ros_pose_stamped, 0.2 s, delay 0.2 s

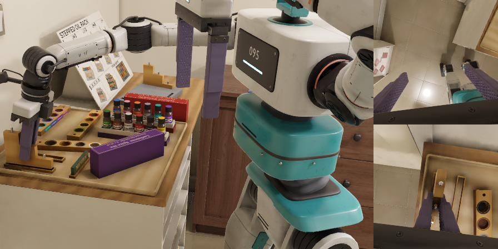R 657 -221 49, 19 -10 -98, -46 -89 0, 13. L 370 239 368, 0 0 -100, 0 -100 0, 128. Base. Camera 617 908 631, -30 -86 -41, -95 31 6
right_pose: {position: {x: 0.6569, y: -0.2207, z: 0.0487}, orientation: {x: 0.966, y: -0.238, z: 0.103, w: 0.024}}
right_gripper: {position: 0.0134}
left_pose: {position: {x: 0.3700, y: 0.2390, z: 0.3678}, orientation: {x: 1.000, y: 0.001, z: 0.000, w: 0.000}}
left_gripper: {position: 0.1280}
base: {forward: 0.0000, left: 0.0000, turn_left: 0.000}

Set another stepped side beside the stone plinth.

right_pose: {position: {x: 0.6184, y: -0.2719, z: 0.0859}, orientation: {x: 0.964, y: -0.241, z: 0.105, w: 0.025}}
right_gripper: {position: 0.0004}
left_pose: {position: {x: 0.3696, y: 0.2389, z: 0.3680}, orientation: {x: 1.000, y: 0.001, z: 0.000, w: 0.000}}
